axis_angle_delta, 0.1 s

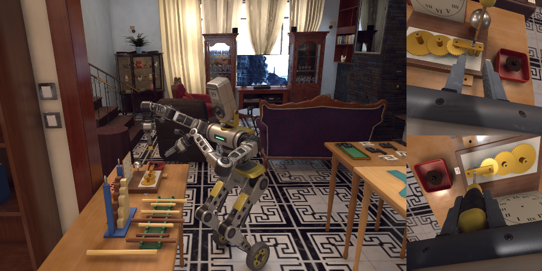R 521 -157 1016, -1 -1 -100, 62 79 -1, 29. L 446 -95 938, 63 -53 -57, -64 -77 0, 26. Base. Camera 1307 1345 1553, -59 -75 -29, -78 62 -2

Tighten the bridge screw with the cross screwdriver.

right position: 0.0 0.0 -0.3; rotation: 0.00 0.00 1.00 21.5; gripper: 1.9
left position: 0.0 0.0 0.0
base: 0.0 0.0 0.0
